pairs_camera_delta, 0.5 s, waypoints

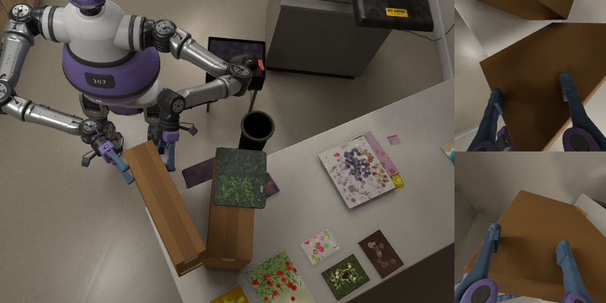R -333 75 1284, 68 69 -25, -8 41 91, 100. L -210 27 1303, -16 87 46, 44 48 -76, 100. Camera 1671, 9 -40 -91

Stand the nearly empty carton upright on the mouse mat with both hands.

R: position x=+25 y=-42 z=-45 rotation rx=-1.7 ry=-0.6 rz=-3.1 | L: position x=-15 y=-25 z=-56 rotation rx=-2.3 ry=+1.1 rz=+2.0 grip=+1
